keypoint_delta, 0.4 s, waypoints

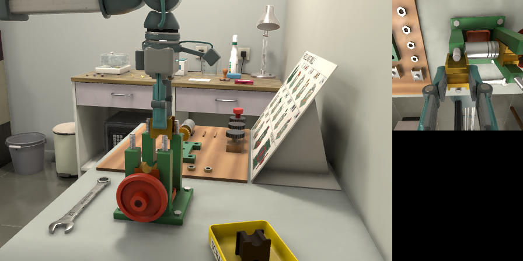R -60 175 681, 0 100 0, -14 0 -99, 29. Base. Camera 336, 1 28 96, 100 -3 0

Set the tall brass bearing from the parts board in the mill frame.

R500512500496500472504500528
